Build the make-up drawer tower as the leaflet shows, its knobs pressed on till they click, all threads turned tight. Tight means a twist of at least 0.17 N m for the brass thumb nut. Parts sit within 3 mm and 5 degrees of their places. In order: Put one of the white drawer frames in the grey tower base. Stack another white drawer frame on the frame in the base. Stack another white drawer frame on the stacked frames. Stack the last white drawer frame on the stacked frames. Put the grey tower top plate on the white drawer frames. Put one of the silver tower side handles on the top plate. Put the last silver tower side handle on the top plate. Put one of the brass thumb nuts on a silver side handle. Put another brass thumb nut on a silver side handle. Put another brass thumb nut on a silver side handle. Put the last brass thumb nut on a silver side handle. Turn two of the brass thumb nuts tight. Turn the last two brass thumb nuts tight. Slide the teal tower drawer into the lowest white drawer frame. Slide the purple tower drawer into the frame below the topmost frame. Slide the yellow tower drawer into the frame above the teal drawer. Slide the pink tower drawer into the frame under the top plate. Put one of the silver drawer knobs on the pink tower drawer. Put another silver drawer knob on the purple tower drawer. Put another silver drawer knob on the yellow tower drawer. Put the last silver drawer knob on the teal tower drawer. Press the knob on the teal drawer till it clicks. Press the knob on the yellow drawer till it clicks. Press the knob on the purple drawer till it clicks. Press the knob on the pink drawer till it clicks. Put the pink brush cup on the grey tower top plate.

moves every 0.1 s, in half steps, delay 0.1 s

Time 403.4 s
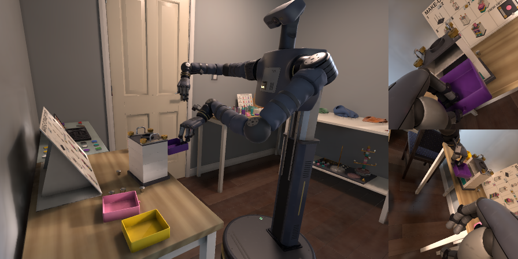C516 R489544592500600500492500400029t515525624i524569625m506569625r490540566l478540559e561497645 L492581483480597484575526561000t515461624i523448625m506447625r490458556l478459551e559551435

L498498496499498502500
L496498492498500503500
L493500489498500503500
L491500485498500503500
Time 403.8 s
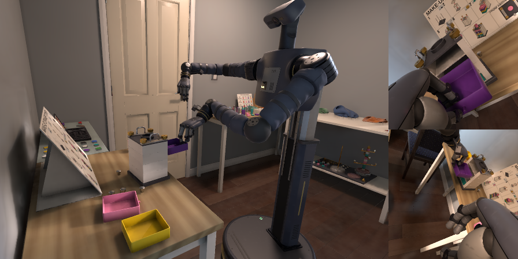C516 R489544592500600500492500400029t515525624i524569625m506569625r490540566l478540559e561497645 L491581481479596483575527560000t515461624i523448625m506447625r490458556l478459551e559550435

L490500484498500503500
L488500486
L486500489
L488500490
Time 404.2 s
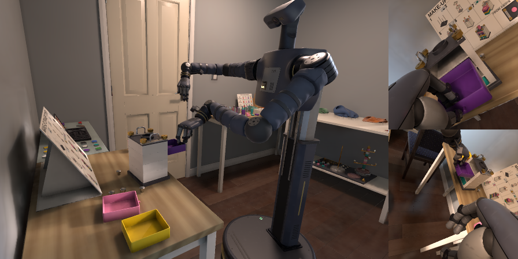C516 R489544592500600500492500400029t515525624i524569625m506569625r490540566l478540559e561497645 L489581478477596481574529560000t515461624i523448625m506447625r490458556l478459551e559550433

L491498493
hold
hold
hold
